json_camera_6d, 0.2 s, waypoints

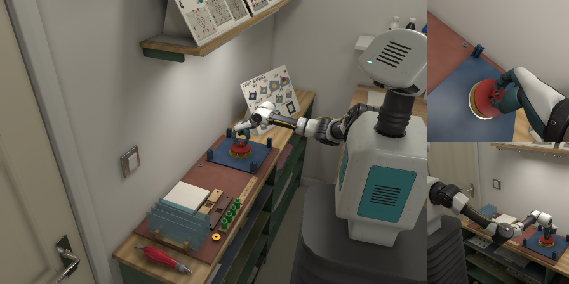R 134 6 1647, -1 84 54, -90 -24 36, 19, tips 15 29 124, 23 64 125, 6 63 125, -10 42 56, -22 41 51. Base. Camera 970, -1 -84 -54
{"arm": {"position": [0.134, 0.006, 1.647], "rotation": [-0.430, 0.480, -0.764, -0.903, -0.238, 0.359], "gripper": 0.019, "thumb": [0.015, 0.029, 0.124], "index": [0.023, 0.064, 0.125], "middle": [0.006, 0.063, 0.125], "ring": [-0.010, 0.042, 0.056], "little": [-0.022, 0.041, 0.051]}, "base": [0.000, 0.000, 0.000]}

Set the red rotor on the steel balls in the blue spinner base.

{"arm": {"position": [0.134, 0.010, 1.650], "rotation": [-0.430, 0.481, -0.764, -0.903, -0.238, 0.358], "gripper": 0.004, "thumb": [0.016, 0.045, 0.119], "index": [0.022, 0.056, 0.123], "middle": [0.005, 0.055, 0.122], "ring": [-0.010, 0.042, 0.057], "little": [-0.021, 0.041, 0.051]}, "base": [0.000, 0.000, 0.000]}
